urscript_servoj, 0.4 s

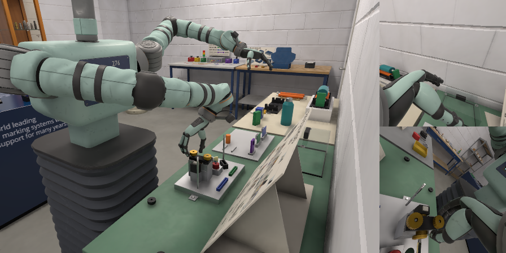R joints 92 -10 -84 54 161 -140 -95, 319 117 107, -1 1 -100, -62 -79 0, 35, tips 12 16 105, 20 63 105, 5 63 105. L joints 75 130 -88 112 -45 22 -158, 408 513 340, 49 -59 -64, -77 -64 0, 81, tips 13 9 104, 18 -86 105, 4 -88 105. Torso joints 315. Base. Camera 682 -500 469, -49 80 -36, 86 52 -2
servoj([1.6003, -0.1758, -1.4720, 0.9433, 2.8022, -2.4452, -1.6610]) # right
rq_move(145) # right
set_thumb([0.012, 0.016, 0.105]) # right
set_index([0.020, 0.063, 0.105]) # right
set_middle([0.005, 0.063, 0.105]) # right
servoj([1.3128, 2.2752, -1.5317, 1.9475, -0.7928, 0.3787, -2.7529]) # left
rq_move(0) # left
set_thumb([0.013, 0.009, 0.104]) # left
set_index([0.018, -0.086, 0.105]) # left
set_middle([0.004, -0.088, 0.105]) # left
set_torso([0.315])
set_base([0.000, 0.000, 0.0000])

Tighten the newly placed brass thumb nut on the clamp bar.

servoj([1.6400, -0.1709, -1.5231, 1.2255, 2.5419, -2.5514, -2.1235]) # right
set_index([0.020, 0.064, 0.105]) # right
servoj([1.3118, 2.2747, -1.5300, 1.9476, -0.7937, 0.3787, -2.7514]) # left
set_thumb([0.013, 0.009, 0.103]) # left
set_index([0.018, -0.088, 0.105]) # left
set_middle([0.004, -0.087, 0.105]) # left
set_base([0.000, 0.000, 0.0001])
